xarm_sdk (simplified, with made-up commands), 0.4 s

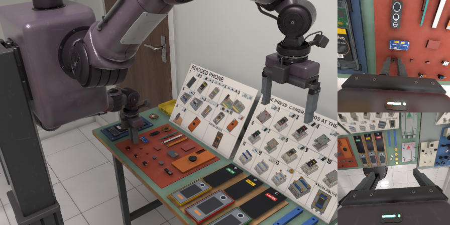R 425 -447 453, 0 0 -100, 0 -100 0, 110. L 380 285 25, -1 0 -100, 1 -100 0, 18. Base. Camera -194 -896 838, 48 74 -47, 82 -57 -6
right.set_servo_cartesian([425.5, -446.6, 452.6, -179.9, 0.1, 0.0])
right.set_gripper_position(850)
left.set_servo_cartesian([379.9, 284.7, 25.4, 180.0, 0.5, 0.7])
left.set_gripper_position(139)
base.move(0.0, 0.0, 0.0)

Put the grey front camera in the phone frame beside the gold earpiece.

right.set_servo_cartesian([425.4, -446.5, 452.6, -179.9, 0.1, 0.0])
left.set_servo_cartesian([379.8, 284.9, 25.0, 180.0, 0.4, 0.8])
left.set_gripper_position(0)
base.move(0.0, 0.2, 0.0)
